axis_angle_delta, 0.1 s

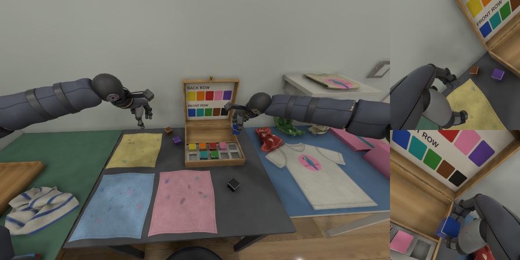R 652 -158 943, 0 0 -100, 100 7 0, 31, tips 14 24 124, 24 70 125, 6 70 125, -10 42 56, -22 42 51. L 559 259 1022, 0 0 -100, -100 0 0, 51, tips 15 -14 124, 24 -80 126, 7 -81 125, -10 -40 65, -21 -39 59. Base. Head 5 42. Camera 134 8 1371, 74 7 -67, 9 -100 0

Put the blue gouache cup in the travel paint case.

right position: -2.5 4.1 0.0; rotation: 0.26 0.25 0.93 1.0; gripper: 1.7; thumb: 0.1 1.4 -0.3; index: -0.1 -0.6 -0.1; middle: 0.1 -0.7 -0.2; ring: 0.0 0.0 0.0; little: 0.1 -0.1 0.1
left position: 0.0 0.0 0.0; gripper: 5.2; thumb: 0.0 0.0 0.0; index: 0.0 0.0 0.0; middle: 0.0 0.0 0.0; ring: 0.0 0.0 0.0; little: 0.0 0.0 0.0
head: 0.1 0.0
